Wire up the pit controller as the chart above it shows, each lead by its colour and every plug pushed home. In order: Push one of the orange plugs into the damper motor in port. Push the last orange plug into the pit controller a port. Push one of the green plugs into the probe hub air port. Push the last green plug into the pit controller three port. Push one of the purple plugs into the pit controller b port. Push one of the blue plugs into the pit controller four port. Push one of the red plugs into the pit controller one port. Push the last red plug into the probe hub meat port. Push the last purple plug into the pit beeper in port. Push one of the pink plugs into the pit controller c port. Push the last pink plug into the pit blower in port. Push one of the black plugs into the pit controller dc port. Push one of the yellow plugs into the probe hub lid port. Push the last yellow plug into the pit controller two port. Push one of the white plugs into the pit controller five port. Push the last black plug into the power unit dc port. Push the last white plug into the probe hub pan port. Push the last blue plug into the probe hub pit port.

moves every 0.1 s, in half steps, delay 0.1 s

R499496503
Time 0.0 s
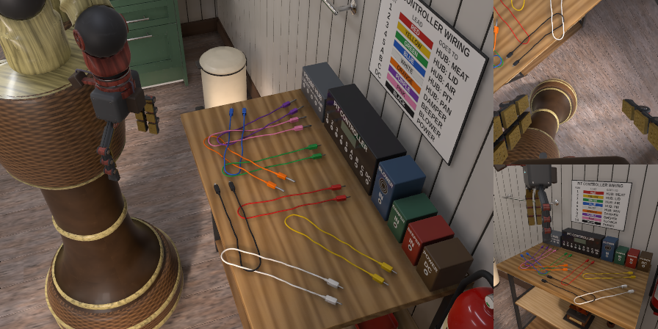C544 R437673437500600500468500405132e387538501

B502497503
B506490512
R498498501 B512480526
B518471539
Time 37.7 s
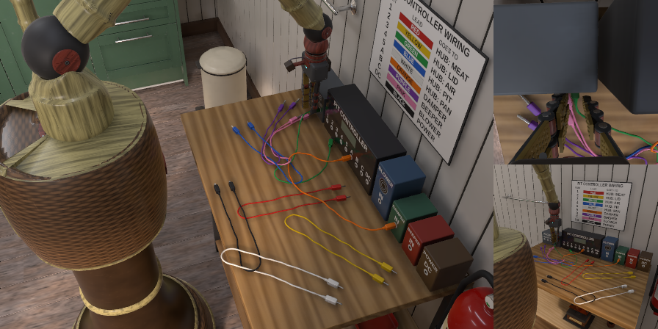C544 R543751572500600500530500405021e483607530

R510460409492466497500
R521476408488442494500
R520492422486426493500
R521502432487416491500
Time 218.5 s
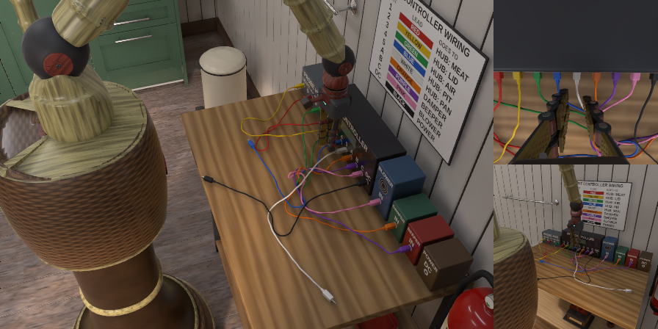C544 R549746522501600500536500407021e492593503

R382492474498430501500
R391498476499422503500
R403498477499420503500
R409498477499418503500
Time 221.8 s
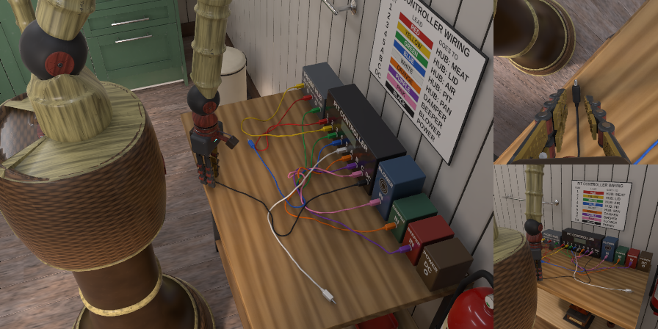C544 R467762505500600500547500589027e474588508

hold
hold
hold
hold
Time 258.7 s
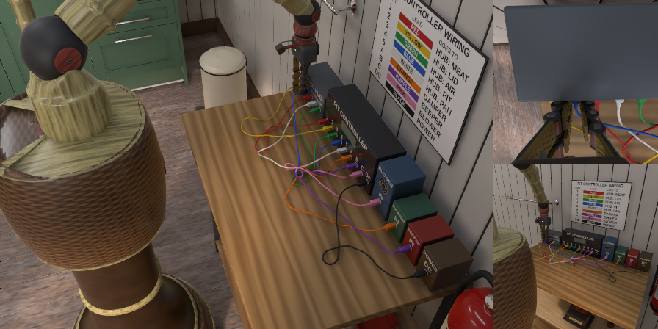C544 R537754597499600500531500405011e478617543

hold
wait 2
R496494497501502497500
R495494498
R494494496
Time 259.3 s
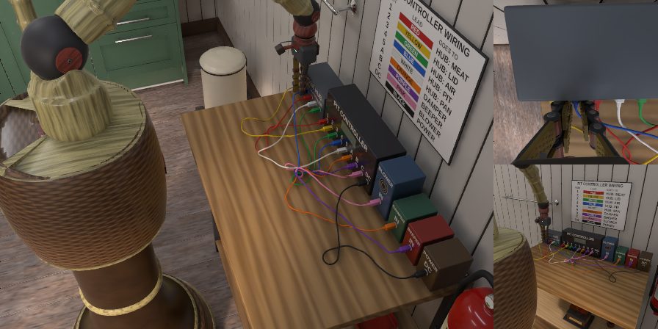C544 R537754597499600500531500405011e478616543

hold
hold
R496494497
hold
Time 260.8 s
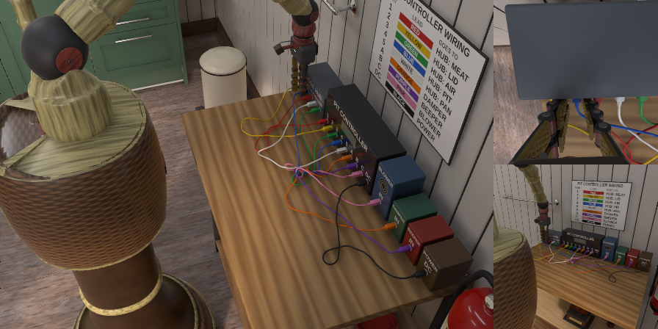C544 R537754597500600500531500405021e477615543

R443422483
R421414473500500500538
R406410469
R398416466
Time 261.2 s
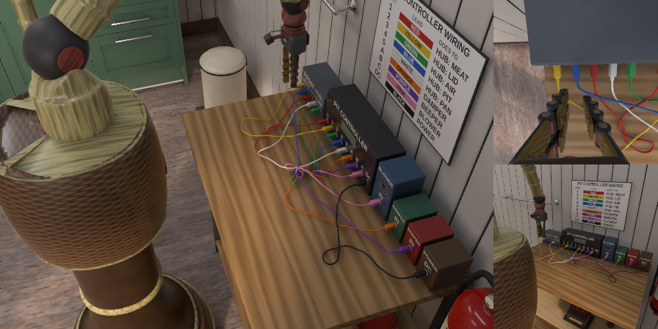C544 R527741594501600500530500405021e471598541

R399422468
R410432469
R426444475
R441456479
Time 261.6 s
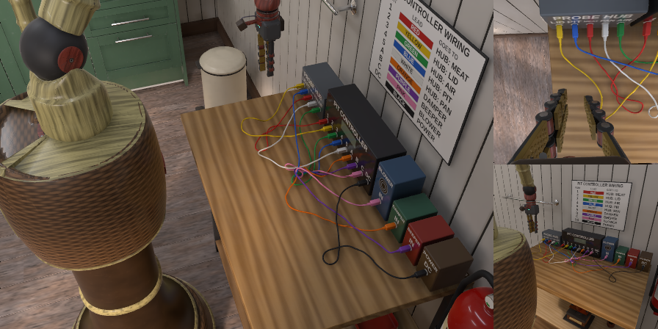C544 R508726588501600501530500405029e459577536

R457468485
R473480490
R488490494
hold
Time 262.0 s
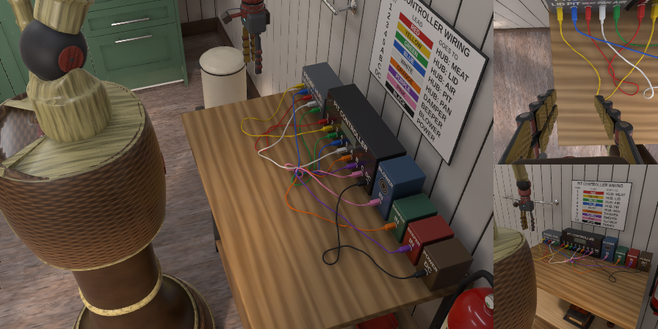C544 R499719585501600500530500405059e453570534

hold
hold
hold
R498494496
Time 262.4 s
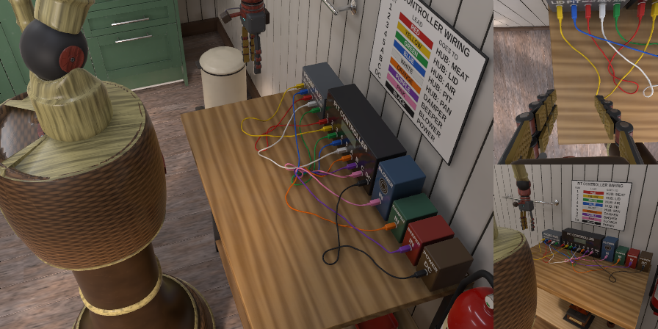C544 R498719585500600500530500405059e453570534

hold
hold
R498496496
hold
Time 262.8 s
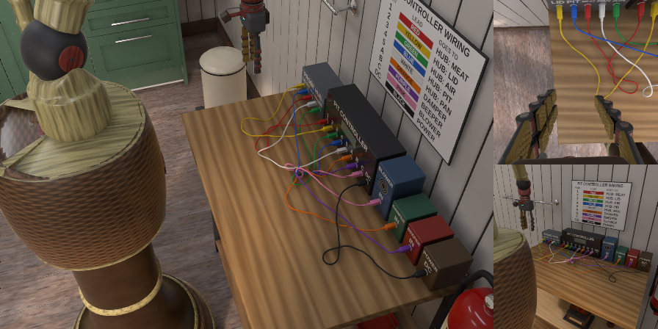C544 R498719585500600500531500405059e453569534

hold
hold
hold
hold
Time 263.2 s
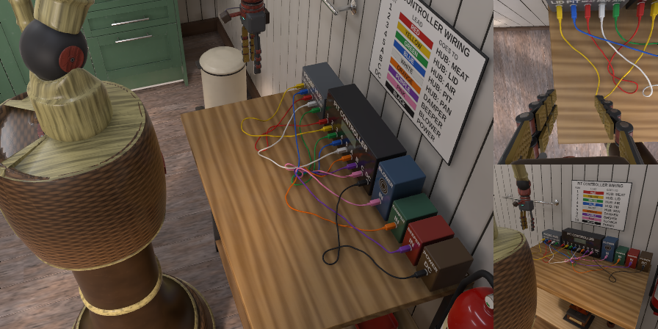C544 R498719585500600500530500405059e453569534

hold
hold
hold
hold
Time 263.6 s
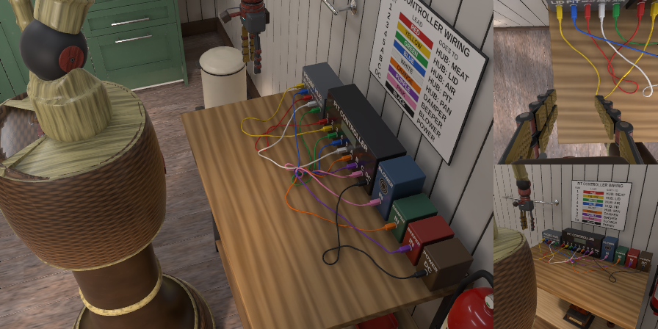C544 R498719585500600500530500405059e453569534

done
